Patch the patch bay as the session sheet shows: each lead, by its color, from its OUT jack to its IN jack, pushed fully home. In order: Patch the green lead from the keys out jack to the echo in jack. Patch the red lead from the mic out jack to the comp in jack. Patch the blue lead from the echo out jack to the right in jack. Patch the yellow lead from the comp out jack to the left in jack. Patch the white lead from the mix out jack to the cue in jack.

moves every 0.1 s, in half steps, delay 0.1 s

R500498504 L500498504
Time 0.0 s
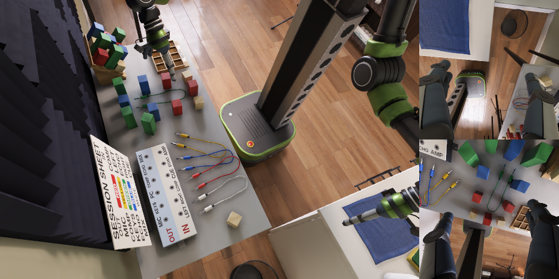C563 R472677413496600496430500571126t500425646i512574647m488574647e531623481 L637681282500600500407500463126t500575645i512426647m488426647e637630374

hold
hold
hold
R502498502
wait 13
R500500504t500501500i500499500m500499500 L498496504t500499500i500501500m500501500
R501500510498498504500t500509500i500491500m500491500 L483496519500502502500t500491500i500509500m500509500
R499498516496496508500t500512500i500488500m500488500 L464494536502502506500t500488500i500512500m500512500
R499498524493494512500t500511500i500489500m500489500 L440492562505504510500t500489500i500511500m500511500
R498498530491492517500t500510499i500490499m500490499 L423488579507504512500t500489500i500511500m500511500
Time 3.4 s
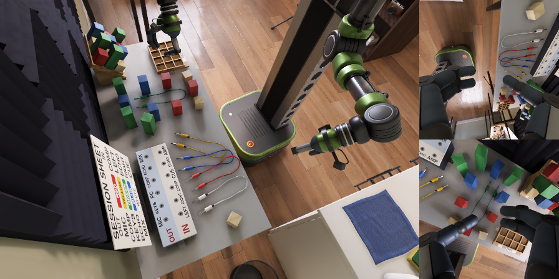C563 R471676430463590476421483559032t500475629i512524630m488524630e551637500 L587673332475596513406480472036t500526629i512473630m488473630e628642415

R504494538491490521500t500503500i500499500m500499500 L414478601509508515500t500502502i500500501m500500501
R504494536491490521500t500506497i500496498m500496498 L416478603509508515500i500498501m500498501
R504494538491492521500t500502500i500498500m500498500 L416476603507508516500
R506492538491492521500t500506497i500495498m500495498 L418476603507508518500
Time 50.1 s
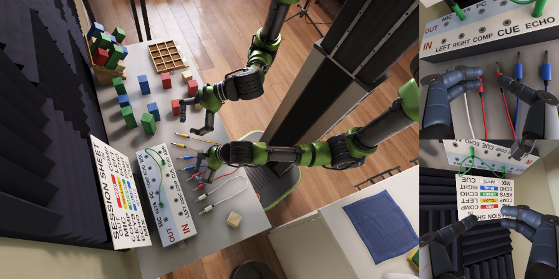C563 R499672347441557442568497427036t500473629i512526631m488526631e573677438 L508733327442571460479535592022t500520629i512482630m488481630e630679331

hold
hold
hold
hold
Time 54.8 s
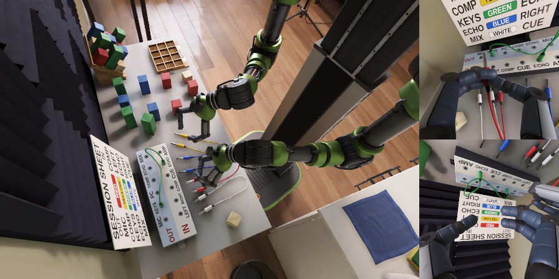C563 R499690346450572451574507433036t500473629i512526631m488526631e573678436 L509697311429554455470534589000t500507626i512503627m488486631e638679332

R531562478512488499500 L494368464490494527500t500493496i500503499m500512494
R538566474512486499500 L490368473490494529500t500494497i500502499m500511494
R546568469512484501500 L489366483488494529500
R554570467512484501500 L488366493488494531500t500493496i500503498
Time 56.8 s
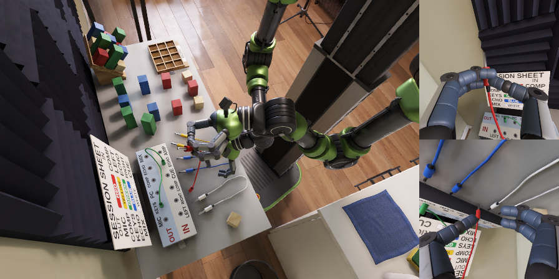C563 R525725328460578453588519457036t500473629i512526631m488526631e567679433 L502632310419503441445529578000t500507626i512502628m488486632e625679331

hold
R487504491498500508500
R475512479495498514500
R456522467489498523500
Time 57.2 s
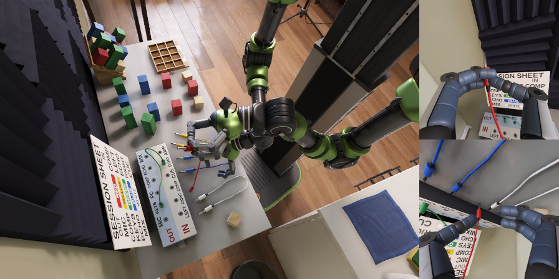C563 R523725326458577452588522457036t500473629i512526631m488526631e567679432 L502632310419503441445529578000t500507626i512502628m488486632e625679331

R443530457486498529500
R435534450484498531500
R435532448486498529500t500503500i500497500m500497500
R443526453491500521500t500505498i500496499m500496499
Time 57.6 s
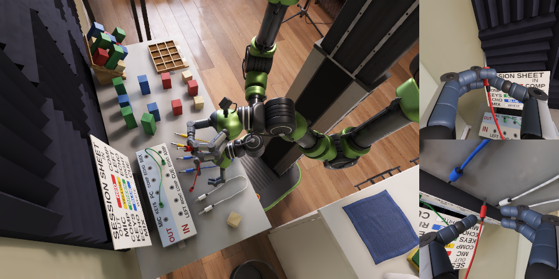C563 R513730318447565446584532456035t500473629i512526631m488526631e567679424 L502632310419503441445529578000t500507626i512502628m488486632e624679331

R456518463t500503500i500497500m500497500
R468512474t500506497i500495498m500495498
R479506481498500502500t500499501i500500501m500500501
Ri500501500m500501500
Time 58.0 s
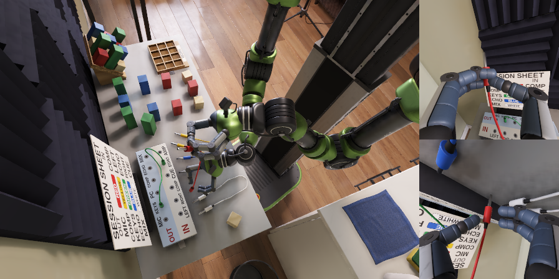C563 R506733313443561445582535455026t500479628i512521630m488521630e566679417 L502632310419503441445529578000t500507626i512502628m488486632e625679331

R496500496
Ri500501500m500501500
Rt500504500i500496500m500496500
Rt500505500i500495500m500495500
Rt500505500i500495500m500495500
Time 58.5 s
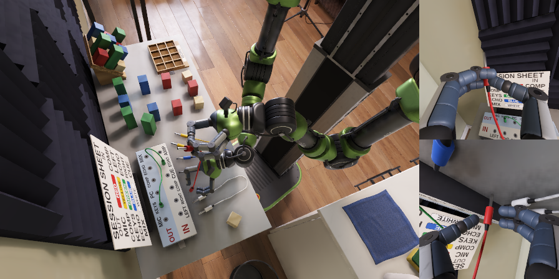C563 R505733312443561444582535455026t500478629i512521630m488521631e565679417 L502632310419503441445529578000t500507626i512502628m488486632e625679331

Rt500505500i500495500m500495500
Rt500505500i500495500m500495500
Rt500505500i500495500m500495500
Rt500505500i500495500m500495500
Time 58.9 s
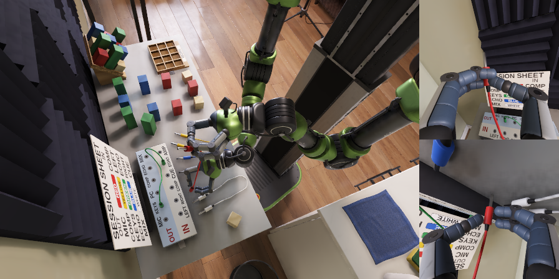C563 R505733312443561444582535455014t500484629i512515630m488515631e565679417 L502632310419503441445529578000t500507626i512502628m488486632e625679331

Rt500505500i500495500m500495500
Rt500505500i500495500m500495500
Rt500499500i500495500m500500499
Rt500499500i500495500m500500499
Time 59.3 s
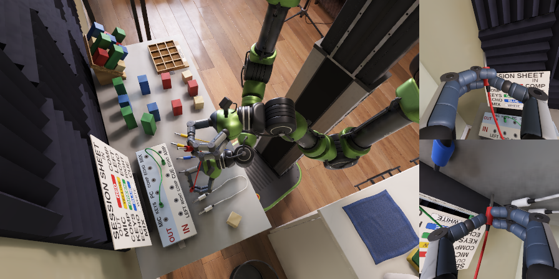C563 R505733312443561444582535455005t500488630i512509631m488512632e566679417 L502632310419503441445529578000t500507626i512502628m488486632e625679331

Rt500501499i500498500m500499499
Rt500510494i500495497m500492497
Rt500518487i500490492m500486492
Rt500521483i500486489m500481488
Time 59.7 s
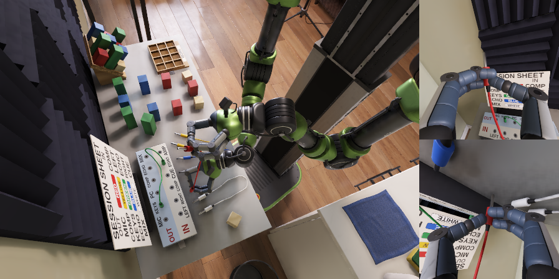C563 R505733312443561444582535455001t500490628i512505629m488512631e566679417 L502632310419503441445529578000t500507626i512502628m488486632e625679331

Rt500518486i500491493
Rt500514491i500496498m500481489
Rt500510495i500499500m500483491
Rt500506497i500501501m500486492
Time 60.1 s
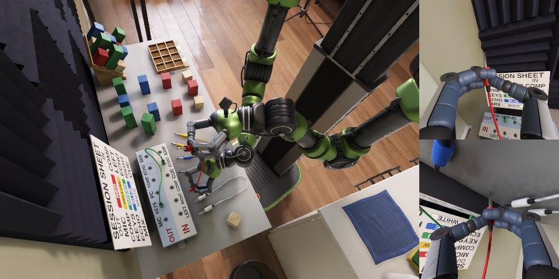C563 R505733312443561444582535455000t500492627i512499626m488513632e566679417 L502632310419503441445529578000t500507626i512502628m488486632e625679331

Rt500507496
hold
L502500500502500500500t500492495m500511495
R502490500 L500506498508498498500
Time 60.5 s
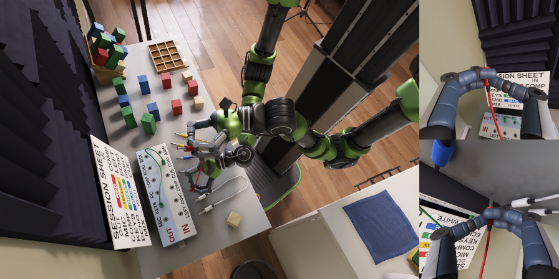C563 R505733312443561444582535455000t500491628i512501627m488513632e565679417 L502632310419503441445529578000t500507626i512502628m488486632e625679331

R502480500 L498512492516498497500
R502466500t500508496m500485492 L495522486528496494500
R500458502 L493530480538494492500
R502454502500502498500 L493534478543492489500
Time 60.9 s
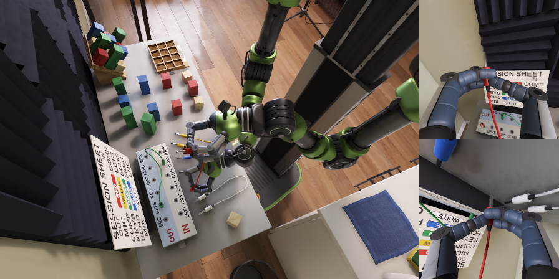C563 R506730312443561444582535455000t500491629i512501627m488513632e566679418 L502635308420511441444522580000t500507626i512502628m488486632e623679331

R502456504500504498500 L493536478545492489500
R502460504500508496500 L493538478545492487500
R502466504500510496500 L493538476545492489500
R500468504500510494500 L493538476545492487500
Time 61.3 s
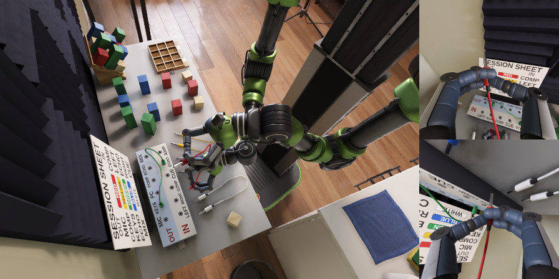C563 R506723313443562446581534453000t500491629i512501627m488512632e566679418 L500642304424532443441505581000t500507626i512502628m488486632e618678330

R498472504500512492500 L493536476545492489500
R496474504500512492500 L493536478545492487500
R494478502499514490500 L493536478545490487500
R492480502499514490500 L493536478545490487500
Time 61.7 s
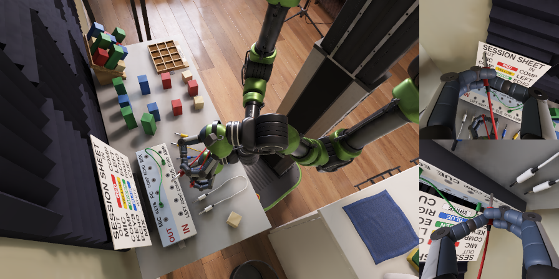C563 R505719313442564449580530448000t500491629i512501627m488512632e566679417 L498649300429551451437488577000t500507626i512502628m488486632e613678327

R492482502499516490500i500499499m500485490 L493536478545490489500
R490482505500516492500 L493536476545490489500
R490482503499516490500 L493536478545490487500
R488484503501516490500 L493536478545490487500
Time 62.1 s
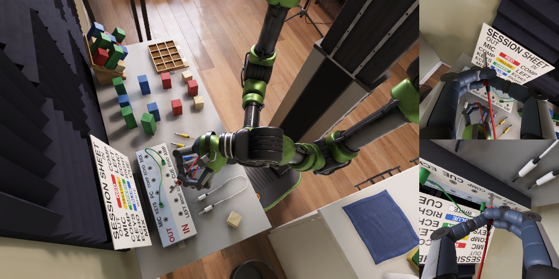C563 R503716314442567454576526441000t500491629i512501627m488512632e565679413 L497656297436567462432474568000t500507626i512502628m488486632e609676324

R488486503501516490500 L495536478543490487500
R488486503499516490500 L495536480543490487500
R488486503499516490500 L495534480543490487500
R486486503499516490500 L495534480545490487500
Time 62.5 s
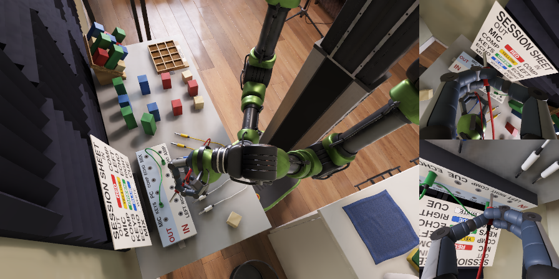C563 R501714314442571460572521434000t500491629i512501627m488512632e564679409 L496662293443579478426463556000t500507626i512502628m488486632e605675321

R486486501501518490500 L493534480545490487500
R484488501501516490500 L493536482545490487500
R484488499499516490500 L493536482543490487500
R482488499500516492500 L493536482543490485500
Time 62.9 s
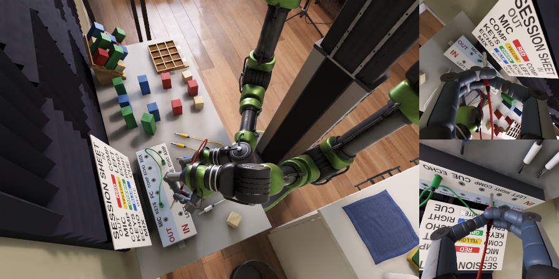C563 R499712314443574465566518427000t500491629i512501627m488512632e562678404 L495669290451587497420456541000t500507626i512502628m488486632e602673317

R484490499500516492500 L493536484543490485500
R482490499502516492500 L491536487543488485500
R478494499502516492500t500508496 L491538489543488485500
R470496498502516492500 L489536487543488485500
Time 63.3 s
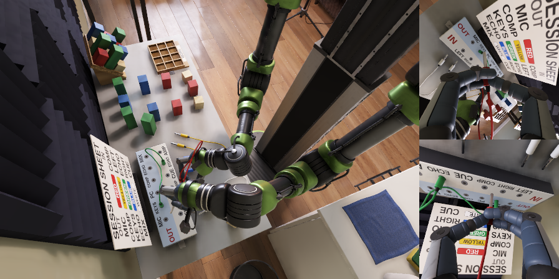C563 R495710314443577471560514421000t500491629i512501627m488512632e560677399 L493675288458589516414455524000t500507626i512502628m488486632e599671312

R464500498502514494500 L489536489543488485500
R462502498502512496500 L489536491541488486500
R464508500502510498500 L492534492537490488500
R472512500500508498500t500508496m500484489 L492530494533490488500
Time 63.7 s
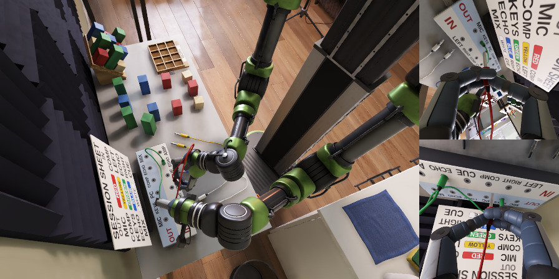C563 R489711314444579476554513417000t500491630i512501627m488512632e557675394 L491681286464586535409459508000t500507626i512502628m488486632e596669309

R480516501 L494524494529492490500
R488518501 L494522496527492490500
R496522500 L494522496527492490500
R500522502 L494520496525492490500
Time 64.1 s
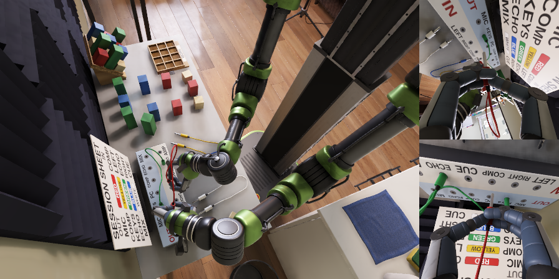C563 R486714313444580478552513416000t500491630i512501627m488512631e556675392 L490686286467581549407464496000t500507626i512502628m488486632e594668306

R504520502 L496518496522494493500
R504516502 L498514498516494493500
R504512502 L500510500512496495500
R504508502
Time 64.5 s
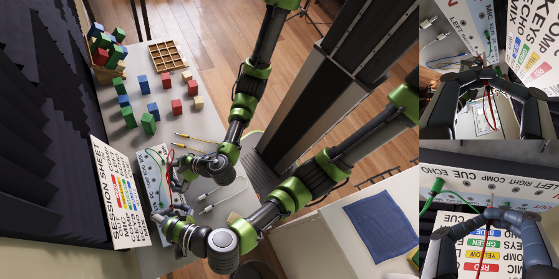C563 R486717313444580477552513416000t500491630i512501627m488512631e556675393 L489689285469576557405470489000t500507626i512502628m488486632e593667304

hold
L500498502502500500500
hold
hold
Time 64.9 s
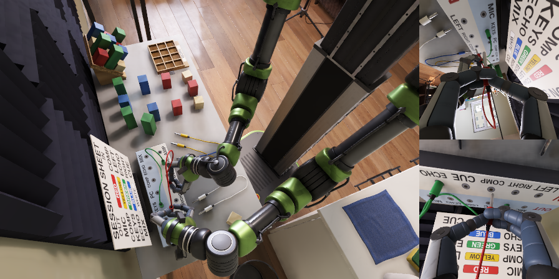C563 R487718313444580477552513416000t500491630i512501627m488512631e556675393 L489689285469575559405471487000t500507626i512502628m488486632e593666304

R500498502
hold
hold
R500498504 L500498504
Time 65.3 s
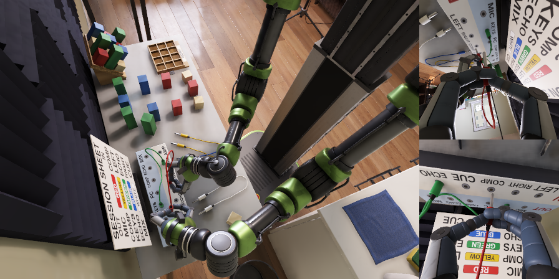C563 R486718313444580477552513416000t500490630i512501627m488512631e556675393 L489689285469575559405471487000t500507626i512502628m488486632e593666304

hold
R500498504
R500498502 L502498504
hold
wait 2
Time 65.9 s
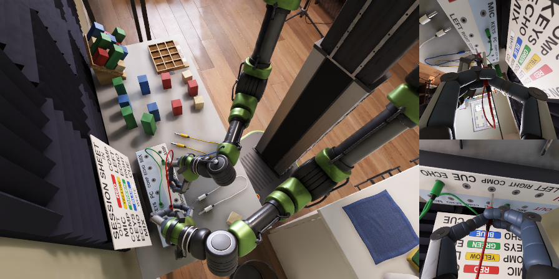C563 R486718314444580477552513416000t500490630i512501627m488512631e556675393 L489689285469575559405471487000t500507626i512502628m488486632e593667304

R500500502500500502500
R502502502500500506500
R502506502501500510500
R504510502501500516500
R504512502501500516500
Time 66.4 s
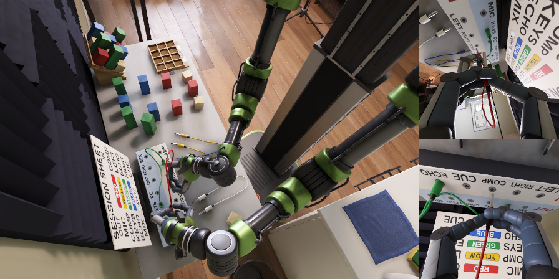C563 R486719314441578478551515416000t500490630i512501627m488512631e557675393 L489689285469575559405471487000t500507626i512502628m488486632e593667304

R502514502501500514500
R502512502
R502514502
R502512502500500502500
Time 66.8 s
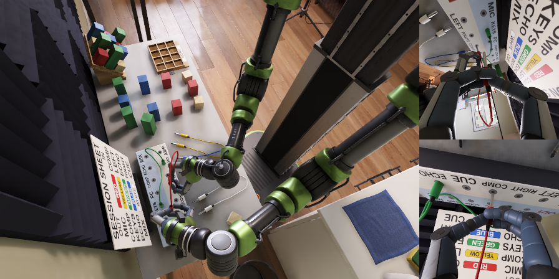C563 R486721314436573478550519416000t500490630i512501627m488512631e558675393 L489689285469575559405471487000t500507626i512502628m488486632e593667304

R500512502
R500510500
R500508500
hold
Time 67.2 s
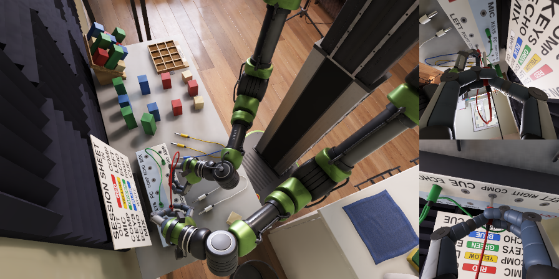C563 R486723314435573478550520416000t500490630i512501627m488512631e557675393 L489689285469575559405471487000t500507626i512502628m488486632e593667304

R502502502
hold
hold
hold
